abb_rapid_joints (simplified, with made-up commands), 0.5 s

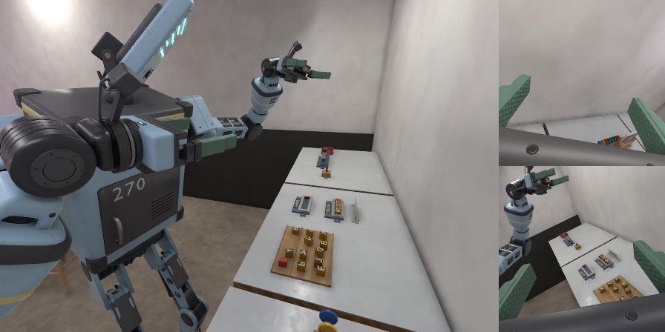R joints 72 38 -23 121 -75 56 -6, 413 -71 491, 14 99 -7, 98 -15 -13, 110. L joints 45 74 25 116 -87 60 24, 442 420 588, 91 -41 -8, -37 -88 30, 110. Torso joints 482. Base. Camera 692 -365 578, -51 79 -36, 85 53 -3
T_ROB_R: MoveAbsJ [71.6,37.8,-23.4,121.4,-74.7,55.8,-5.5], v10, fine, tool0;
T_ROB_R: g_MoveTo 110.0;
T_ROB_L: MoveAbsJ [44.6,74.4,25.2,116.0,-87.1,59.8,23.6], v10, fine, tool0;
T_ROB_L: g_MoveTo 110.0;
Set_torso [482.1];
Set_base [0.0,0.0,0.0];

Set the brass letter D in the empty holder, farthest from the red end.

T_ROB_R: MoveAbsJ [71.9,37.6,-23.6,121.3,-74.9,55.8,-5.3], v300, fine, tool0;
T_ROB_L: MoveAbsJ [44.6,74.3,25.3,115.8,-87.0,59.9,23.3], v200, fine, tool0;
Set_base [-85.2,-5.8,-7.9];
